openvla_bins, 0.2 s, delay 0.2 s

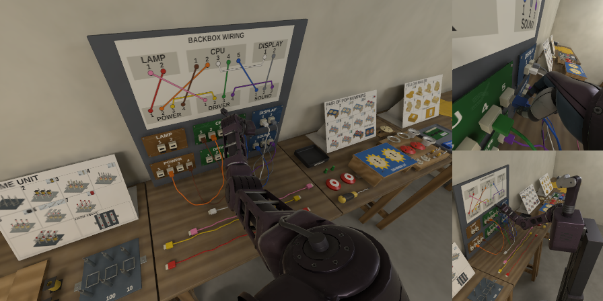R 78 -87 836, -15 27 95, 92 -33 23, 9, tips 14 24 104, 13 51 105, 6 38 53, -8 36 47, -18 35 43. Base. Head -40 43. Camera 1628, 0 -73 -68

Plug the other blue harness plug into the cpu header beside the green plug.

128 128 129 131 126 130 0 129 132 126 129 125 126 128 128 128 128 128 128 128 128 128 128 128 128 128 128
